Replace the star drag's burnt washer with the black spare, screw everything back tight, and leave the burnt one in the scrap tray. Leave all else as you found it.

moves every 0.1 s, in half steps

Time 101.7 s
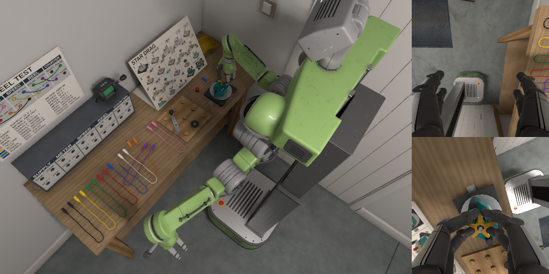C562 R541799495500600500561500421001t519492645i518509645m482517646r482483646e596747443 L479776290500600501422500562126t518574647i518426647m482426647r482574647e534738338

R492498507503386501500e495476504 Le500502500
R491498505503386501500
R490498502500386500500
R489498500500386500500
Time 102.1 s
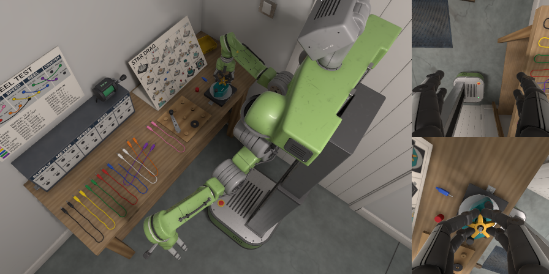C562 R539799496500600500600500492001t519492645i518509645m482517646r482483646e595743444 L479776290500600501422500562126t518574647i518426647m482426647r482574647e534738338

R490498497501386502500
R492498495501386502500
R493498492500386500500
R495498491500386500500
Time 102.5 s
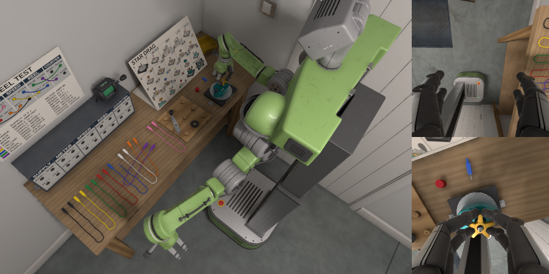C562 R536799495500600500573500568001t519492645i518509645m482517646r482483646e594740445 L479776290500600501422500562126t518574647i518426647m482426647r482574647e534738338

R497498492501410502500t500504498i500493497m500489496r500511496
R500496496501454502500t500499500i500499500m500499500r500501500
R502488499i500501500m500501500r500499500
R502474499t500499500i500501500m500501500r500499500
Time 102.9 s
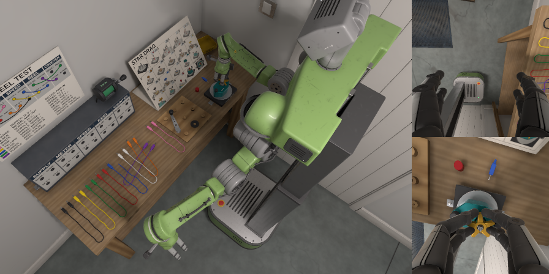C562 R536798494500600500540500592004t519490645i518510646m482519647r482481647e594738444 L479776290500600501422500562126t518574647i518426647m482426647r482574647e534738338

R505470502500526500500t500498500i500502500m500501500r500499500
R508484504500570500500t500494500i500506500m500504500r500496500
R509496507500602500500t500491501i500510501m500505500r500494500
R512500508500614500500t500491501i500509501m500503500r500497500
